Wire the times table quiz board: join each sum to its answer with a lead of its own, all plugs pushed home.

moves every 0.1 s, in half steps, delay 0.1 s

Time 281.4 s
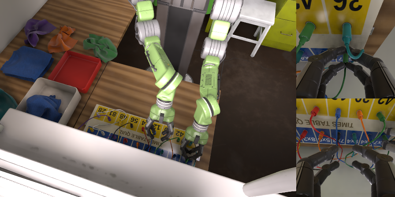C561 R517692317490588454598500479026t518479646i518521647m482521646r482479646e506651419 L551715302484585450595500469000t518506647i518493647m482492647r482508647e580665408

R463500550 Lt500509500i500492500m500493500r500507500
R448498567500502500500 L500494504t500514500i500486500m500488500r500512500
R435500588500504500500 L500490506t500513500m500488500r500512500
R428500601500504500500 L501486510t500507500m500492500r500508500
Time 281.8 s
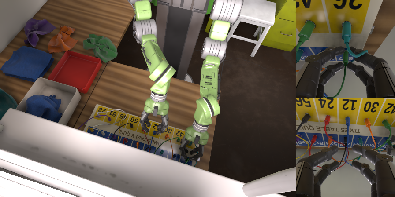C561 R510692325490588454598500479026t518479646i518521647m482521646r482479646e503657428 L551714301484585450595500469010t518514647i518487646m482487647r482513646e580665408

R422500605500506500500 L503472516
R420498605 L507456524
R422500605502504502500 L512440535i500499500
R422500605502506502500 L515434549502500500500
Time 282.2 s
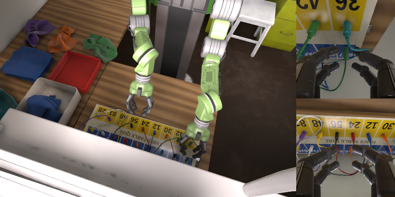C561 R495692346489588453597499476026t518479646i518521647m482521646r482479646e496665447 L552709304484585450595500469025t518521647i518480646m482479647r482521646e581666410

R422500605 L522438567
R422500607500506500500 L529448584504500500500
R422500607 L534464602506500498500
R424500605502506502500 L539476614
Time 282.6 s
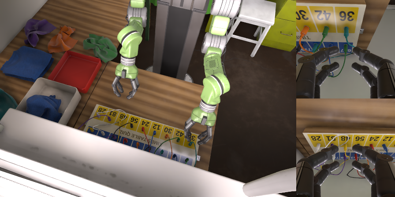C561 R479692367488588454596499474026t518479646i518521647m482521646r482479646e494668466 L556697317484585450595500469026t518521647i518479646m482479647r482521646e583668420

R432500594 L542486622506500498500
R441500582502504502500 L541488620506500498500
R454500563 L537490608506500498500
R469502542500504500500 L532492592506498498500
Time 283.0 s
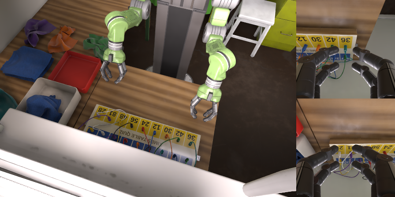C561 R464691387487588454596500471026t518479646i518521647m482521646r482479646e498667481 L564692341485587453595500469026t518521647i518479646m482479647r482521646e588670440

R483502521 L524496569
L517496545504500500500
R498500502 L507498522
L502500508
